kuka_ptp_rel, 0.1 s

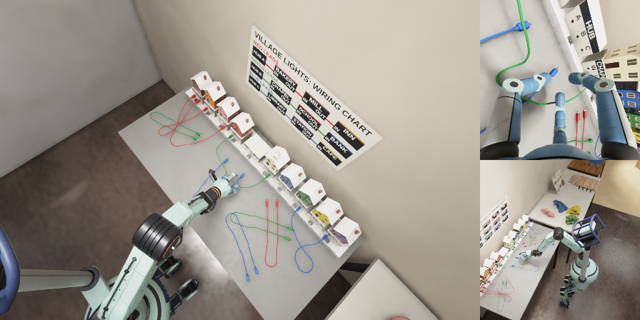R joints -15 40 109 15 -31 50, 636 149 86, 80 10 -59, 40 -82 40, 34, tips 0 -25 147, 21 12 147, -22 13 146. Torso joints 285. Base. Camera 388 -84 1247, 27 23 -93, 74 -67 5

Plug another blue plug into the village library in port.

PTP_REL {A1 0.13, A2 0.48, A3 -0.54, A4 -0.20, A5 0.09, A6 0.11}
GRIP(33.9)
